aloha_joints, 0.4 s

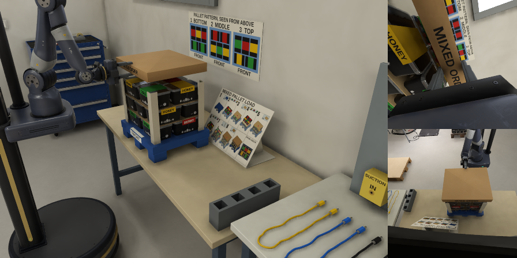R joints 40 26 133 -47 -75 105, 457 -124 438, 100 9 0, 0 0 100, 44. Torso joints 588. Base. Camera 10 -1602 841, 42 79 -44, 88 -48 -2
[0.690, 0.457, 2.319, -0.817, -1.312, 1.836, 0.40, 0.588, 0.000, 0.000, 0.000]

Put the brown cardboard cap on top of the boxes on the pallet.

[0.717, 0.465, 2.310, -0.836, -1.323, 1.841, 0.31, 0.588, 0.000, 0.000, 0.000]
